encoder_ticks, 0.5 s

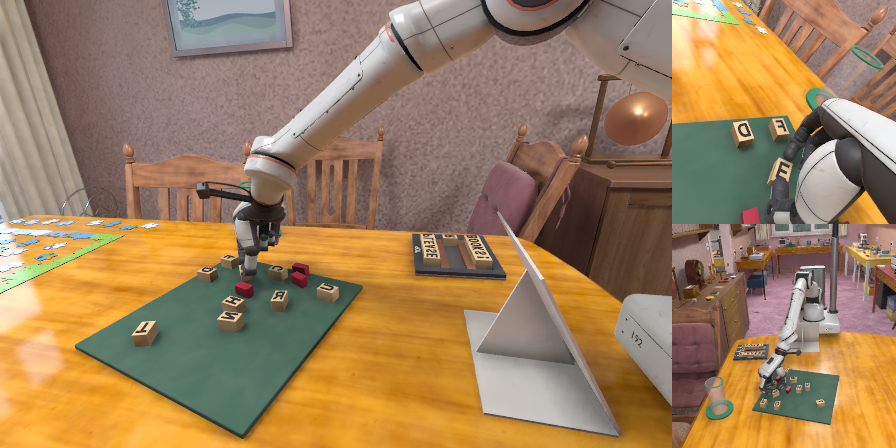R joints 14 52 72 -48 31 68, 836 -232 31, 14 11 -98, 57 -82 -1, 15, tips 24 40 154, 25 91 156, 9 62 101, -14 57 91, -30 56 82. Torso joints 578. Base. Camera 471 361 376, 23 -91 -35, -97 -23 -4
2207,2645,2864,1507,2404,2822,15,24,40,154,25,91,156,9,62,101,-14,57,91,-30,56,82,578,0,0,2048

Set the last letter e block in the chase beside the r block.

2213,2561,2923,1475,2483,2873,0,26,57,148,28,76,149,9,62,93,-14,58,83,-30,58,75,578,0,0,2048
